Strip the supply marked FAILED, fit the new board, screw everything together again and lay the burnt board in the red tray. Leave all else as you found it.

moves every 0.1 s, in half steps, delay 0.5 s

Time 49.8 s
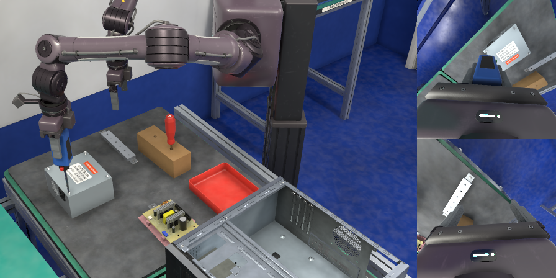C537 R428767655500600500512500599110e452665717 L405735544499600500512500599042e479650533

L542480533500508500500
L561486547500512500500e530492482
L575488557500516500500e534494479
L579492559500516500500e530498480
L571496553500514498500
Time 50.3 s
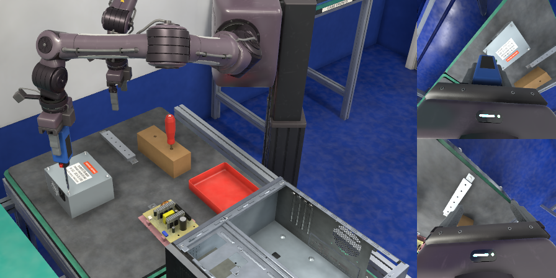C537 R428767655500600500512500599110e452665717 L407732546498600500522500598042e481649532

R502500502 L553502541500510498500
L534504527500506500500
L516502514
hold
L504496502
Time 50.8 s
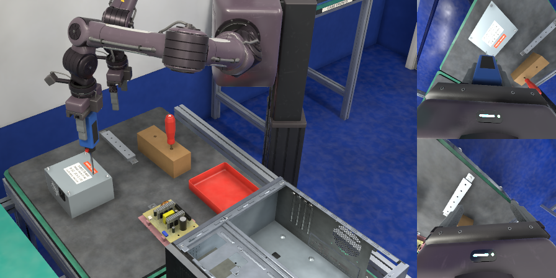C537 R428767655500600500512500599110e452665717 L425730560498600500534500594042e491648525

L504496502
hold
hold
hold
hold
hold
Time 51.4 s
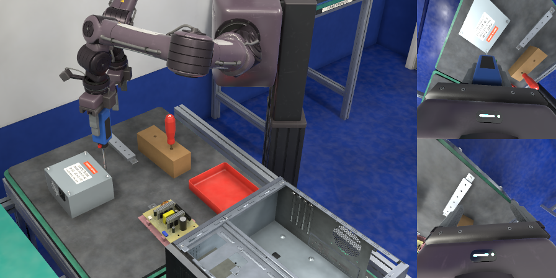C537 R428767655500600500512500599110e452665717 L429731563498600501537500593042e493649524

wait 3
L504510504500502500500
L504522506
L502524504
L502518502
L504516502
L504518502
L504518502500500498500
hold
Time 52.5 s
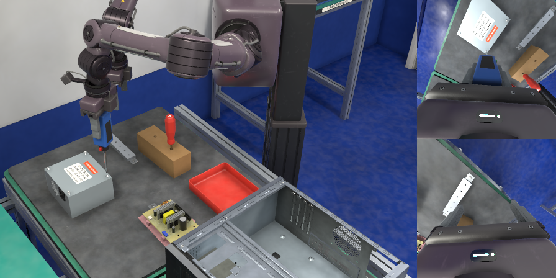C537 R428767655500600500512500599110e452665717 L429735564498600501538500593042e492650524

hold
hold
hold
hold
L502518498
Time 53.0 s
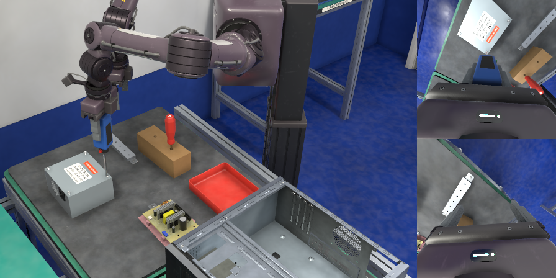C537 R429767655500600500512500599110e452665717 L429736563498600498538503593042e490650525

hold
L502514502
hold
L504514502
hold
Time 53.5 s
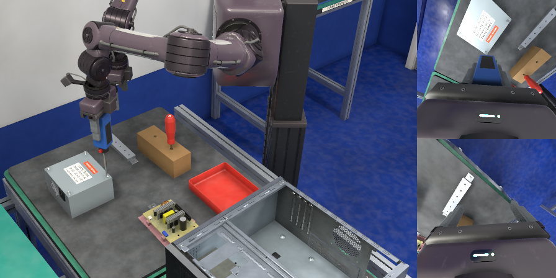C537 R429767655500600500512500599110e452665717 L429736564499600499538501593042e490650525

hold
L502514502
hold
hold
L504514502
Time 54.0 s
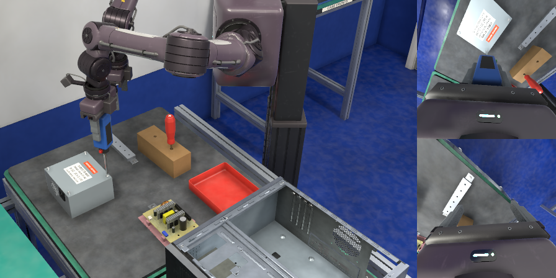C537 R429767655500600500512500599110e452665717 L429736564499600499538501593042e490650525

hold
hold
hold
hold
L504512500
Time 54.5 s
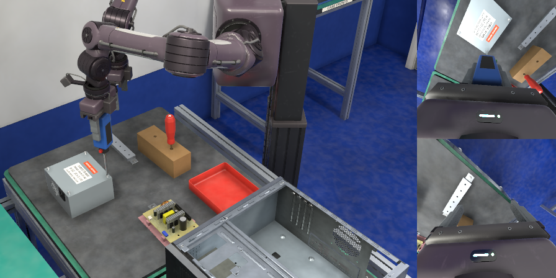C537 R428767655500600500512500599110e452665717 L429736564499600499538501593042e490650525

hold
hold
hold
hold
hold
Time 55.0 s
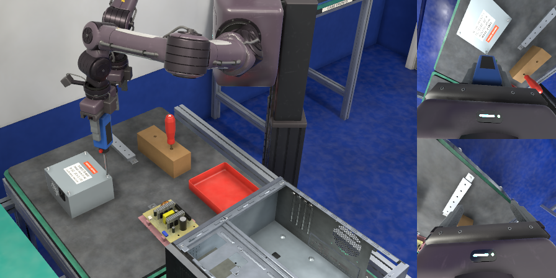C537 R428767655500600500512500599110e452665717 L429736564499600499538501593042e490650524

hold
hold
hold
hold
hold
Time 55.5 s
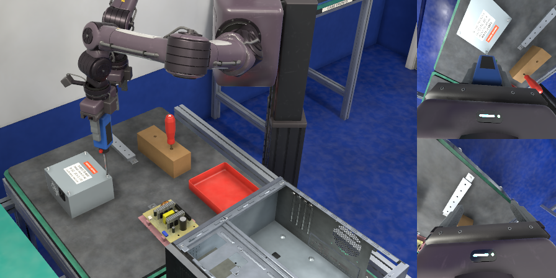C537 R428767655500600500512500599110e452665717 L429736564499600499538501593042e491651524

hold
hold
hold
hold
hold
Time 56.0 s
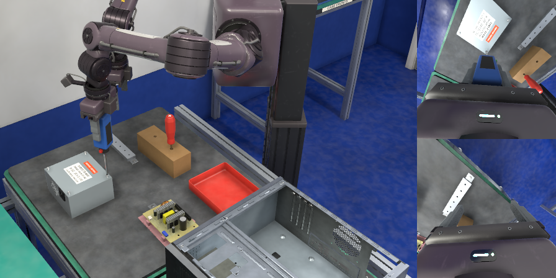C537 R428767655500600500512500599110e452665717 L429736564499600499538501593042e491651524

hold
hold
hold
hold
hold
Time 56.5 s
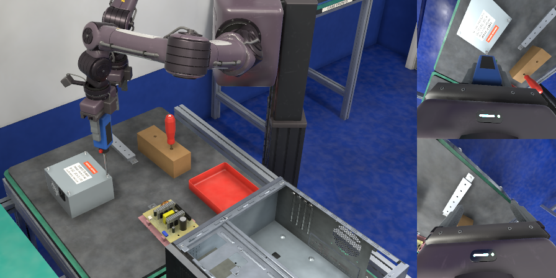C537 R428767655500600500512500599110e452665717 L429736564499600499538501593042e491651524

hold
hold
hold
hold
hold
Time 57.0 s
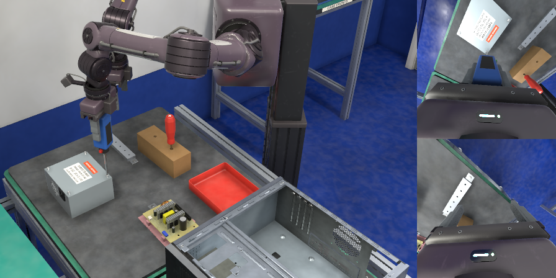C537 R428767655500600500512500599110e452665717 L429736564499600499538501593042e491651524

hold
hold
hold
hold
hold
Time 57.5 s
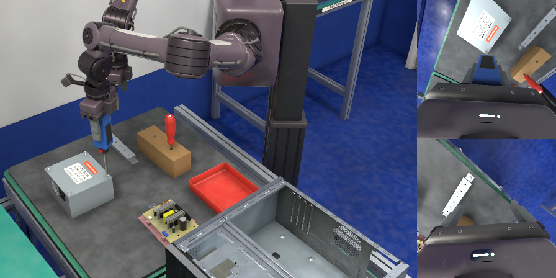C537 R428767655500600500512500599110e452665717 L429736564499600499538501593042e491651524

hold
hold
hold
hold
hold
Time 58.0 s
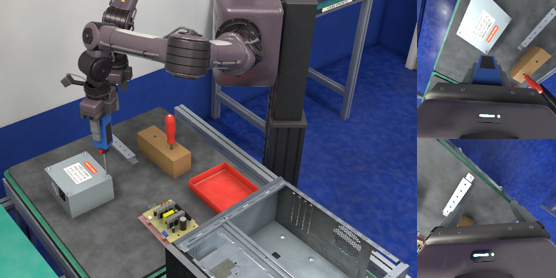C537 R428767655500600500512500599110e452665717 L429736564499600499538501593042e491651524

hold
hold
hold
hold
hold
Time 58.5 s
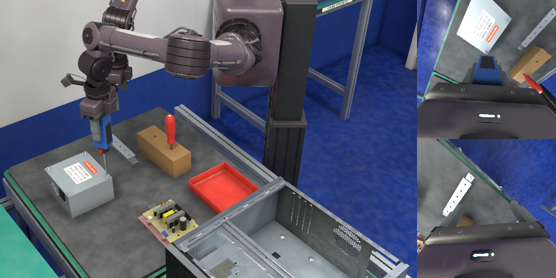C537 R428767655500600500512500599110e452665717 L429736564499600499538501593042e491651524

hold
hold
hold
hold
hold
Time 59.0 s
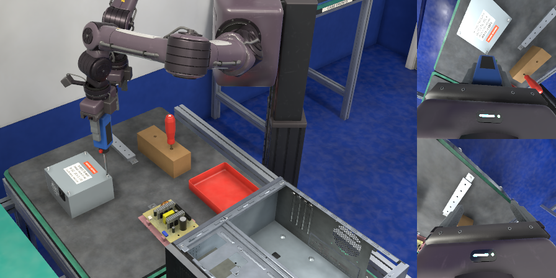C537 R428767655500600500512500599110e452665717 L429736564499600499538501593042e491651524

hold
hold
hold
hold
hold
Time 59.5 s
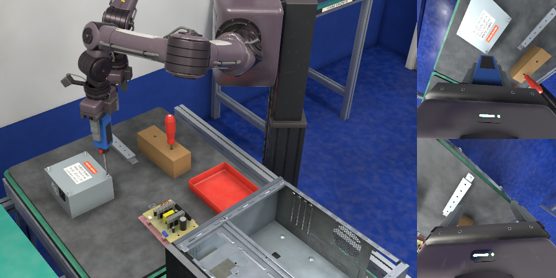C537 R428767655500600500512500599110e452665717 L429736564499600500538501593042e491651524

hold
hold
hold
hold
hold
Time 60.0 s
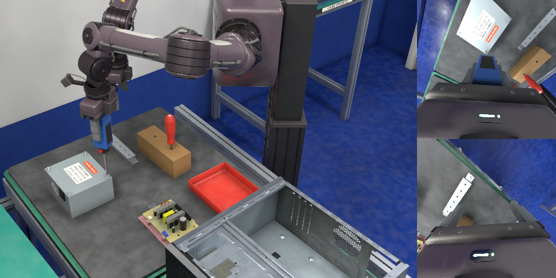C537 R428767655500600500512500599110e452665717 L429736564499600499538501593042e491651524

hold
hold
hold
hold
hold
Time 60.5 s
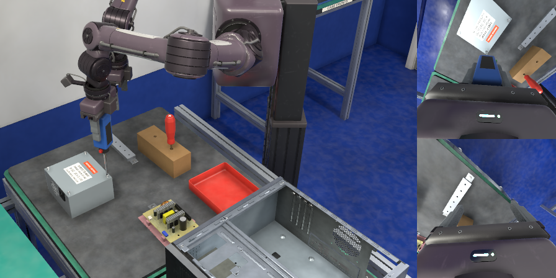C537 R428767655500600500512500599110e452665717 L429736564499600499538501593042e491651524

hold
hold
hold
hold
hold
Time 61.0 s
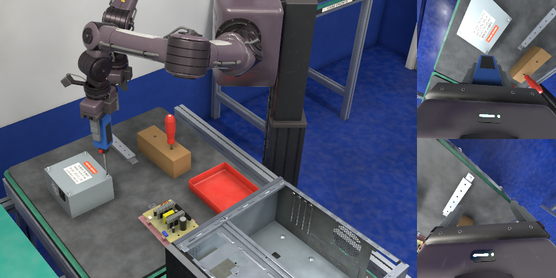C537 R428767655500600500512500599110e452665717 L429736564499600499538501593042e491651524

hold
hold
hold
hold
hold
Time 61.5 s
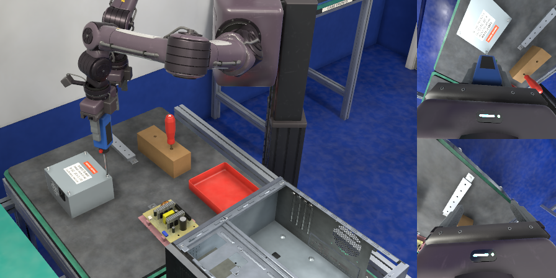C537 R428767655500600500512500599110e452665717 L429736564499600500538501593042e491651524

hold
hold
hold
hold
hold
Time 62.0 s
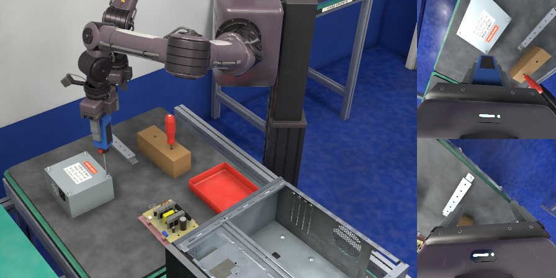C537 R428767655500600500512500599110e452665717 L429736564499600499538501593042e491651524

hold
hold
hold
hold
hold
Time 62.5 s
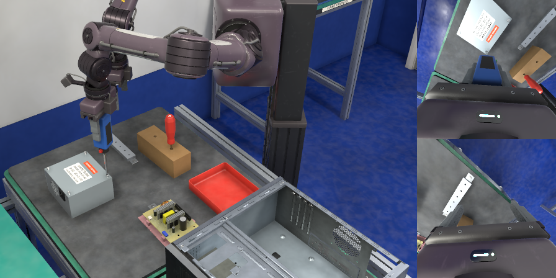C537 R428767655500600500512500599110e452665717 L429736564499600499538501593042e491651524

hold
hold
hold
hold
hold
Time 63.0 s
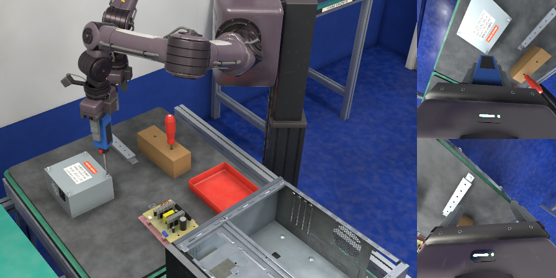C537 R428767655500600500512500599110e452665717 L429736564499600499538501593042e491651524

L502504502
L504498502502502500500
L504496502502510500500e502494502
L504492502502516500500
L504482504500512500500
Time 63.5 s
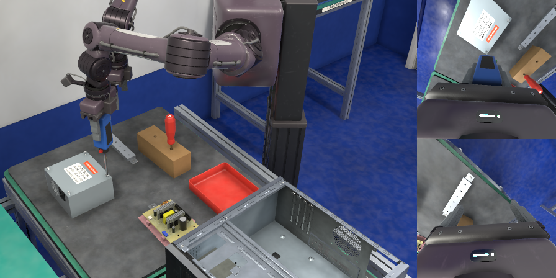C537 R428767655500600500512500599110e452665717 L429736564499600500538501593042e491651524

L504466504
L504446504
L502430502
L502416502e510464516
L502410502e514450526
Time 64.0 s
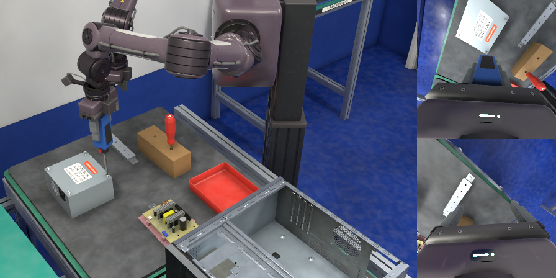C537 R428767654500600500512500599110e452665717 L429735563499600500545500589042e492650524

L502422502500500500500e514450530
L502444502e512460526
L502470502e504476518
hold
hold
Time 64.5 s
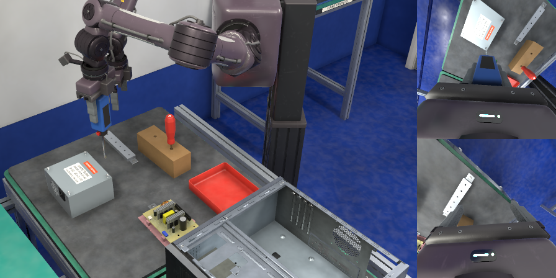C537 R428767655500600500512500599110e452665717 L429716564499600501546500589042e495642527

hold
hold
hold
hold
hold
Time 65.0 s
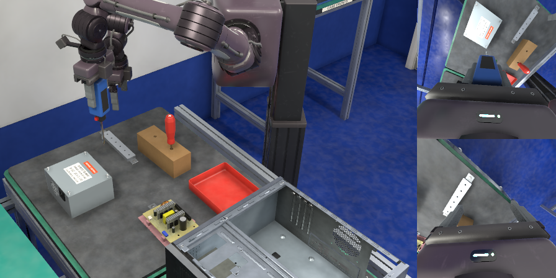C537 R428767655500600500512500599110e452665717 L429708563499600501545500589042e497636531

hold
B500500503
B499502510
L504496502 B499504521
B498506533
B497508544
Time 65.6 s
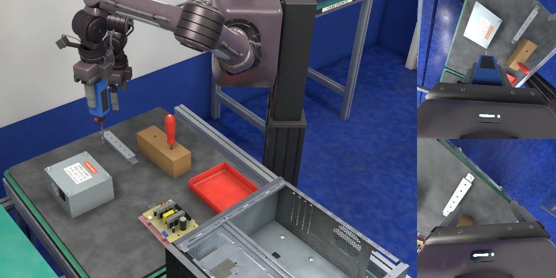C537 R428767655500600500512500599110e452665717 L429709564499600501545500589042e497636530

B496510552
B496511560
B496512566
B495513572
B495514575
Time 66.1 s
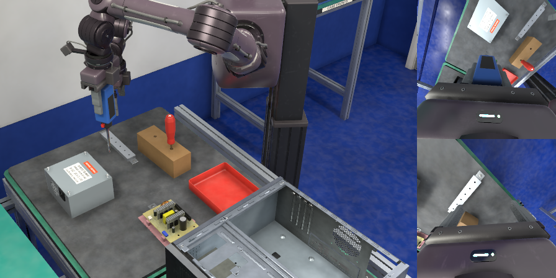C537 R428767642500600500503500600110e446665706 L438708551499600500537500593042e509636524

B495514577
B495514577
B495514575
B495514572
B495512567
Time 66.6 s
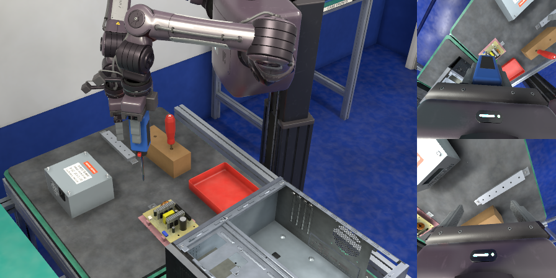C537 R435767606500600500477500597110e436665673 L468709521499600500512500599042e543636514

B496511560
B497510552
B497508543
B498506534
B499504523
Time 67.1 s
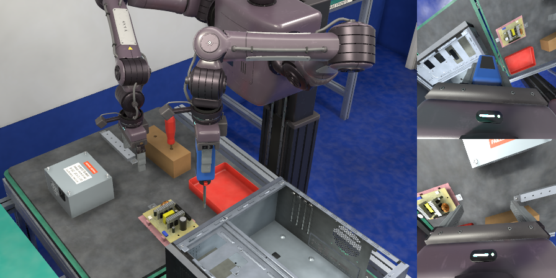C537 R452767570500600500451500587110e434665635 L508709498499600500483500599042e582636512

B499502512
hold
hold
hold
hold
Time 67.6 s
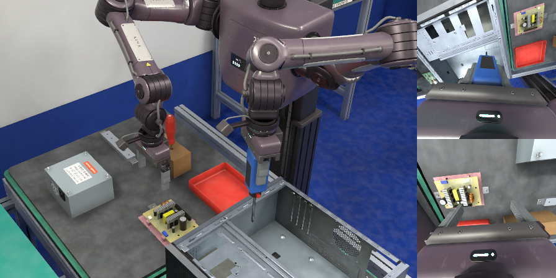C537 R466767554500600500438500578110e438665615 L531709491499600500469500595042e602636516

hold
R482496508500512500500 L484494518500508500500
R458494515500528500460 L461490535500518500500
R432494523500542500460 L439490553498528498500
R416498527500552500460 L425490565498534498500e436474507
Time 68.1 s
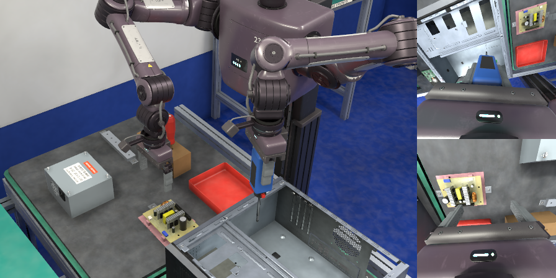C537 R466767554500600500437500578110e438665614 L532709491499600500468500595042e603636516

R410500529498556500500 L419492571500536500500e430474511
R410502529498558500500 L421494569502538500500e428478513
R418504525500554500460 L423496569502538500500e424484515
R430506521500546500460 L421498567500538502500e422486519
R450508515500534502460 L423498565500536502500e422488523
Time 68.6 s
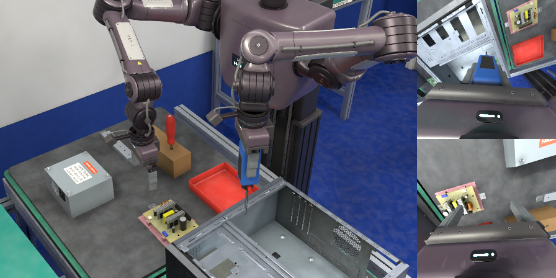C537 R453766557500600500463500593110e434666622 L520707500500600499487501599042e593632517

R470506512500520502460 L429500561500534500500e424492525
R488502506500510500460 L445502549500528500500e438498521
R498500502500502500460 L463504533500518502500e456500515
L484502516500508502500
hold
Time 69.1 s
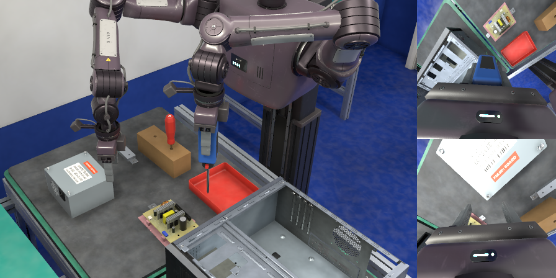C537 R432768562500600500508500600070e430669631 L497707518500600500523500597042e574627522

hold
L504496500500500500500
hold
hold
hold
